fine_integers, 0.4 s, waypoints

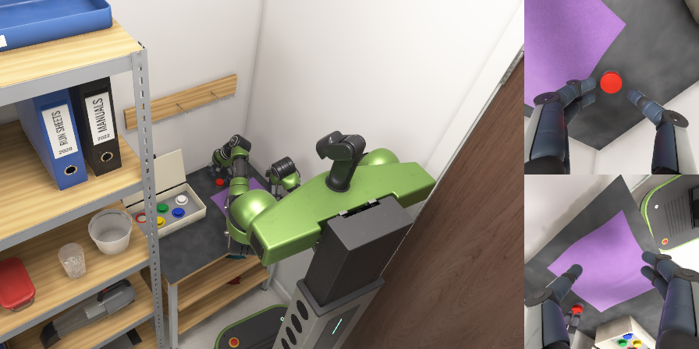R 483 -161 856, 0 0 -100, -93 37 0, 84, tips 0 -51 146, 12 50 147, -12 50 147. L 696 -14 800, 0 1 -100, 71 71 0, 45, tips 0 31 145, 12 -30 146, -12 -31 147. Camera -503 669 2295, 55 -42 -72, -48 -86 14
48253,-16078,85623,-17571,26015,49,8398,0,-5119,14586,1151,4989,14707,-1152,4989,14707,69616,-1374,79967,-12045,-28958,-105,4459,0,3139,14494,1151,-3008,14625,-1152,-3053,14672

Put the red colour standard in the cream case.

48253,-16060,85631,-17568,26019,43,8436,0,-5150,14605,1151,5025,14706,-1151,5025,14706,69620,-1257,79248,-12049,-29016,-25,4435,0,3156,14494,1152,-3017,14618,-1152,-3063,14666
